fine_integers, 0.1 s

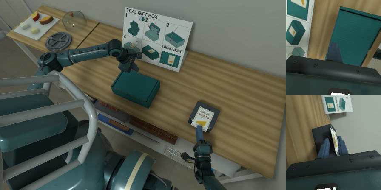R 389 -361 935, 92 38 -4, 6 -2 100, 24. L 560 44 1017, 27 -26 -93, -96 -2 -27, 0. Base. Camera 55 -288 1778, 42 27 -87, 41 -91 -8
38913,-36067,93542,10576,15197,14907,2428,55953,4413,101659,-21564,21927,-5950,0,0,0,0

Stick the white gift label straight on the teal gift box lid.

39805,-36165,93616,10602,15207,14879,2428,55945,4410,101645,-21565,21931,-5948,0,0,-15,-1
